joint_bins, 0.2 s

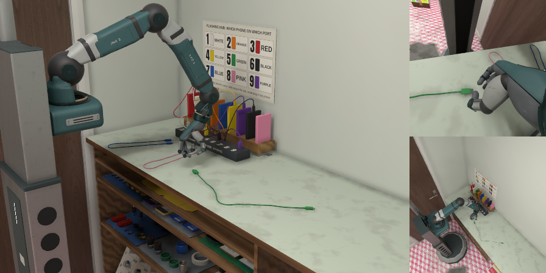R joints 12 58 93 52 -136, 477 -122 57, 0 -43 -90, -63 70 -33, 11, tips 18 29 106, 17 66 108, 6 44 74. Torso joints 741. Base. Camera -550 -1573 732, 56 76 -32, 80 -60 -1

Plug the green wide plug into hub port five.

128 133 120 144 102 29 128 128 128 128 128 128 128 128 128 128 128 128 128
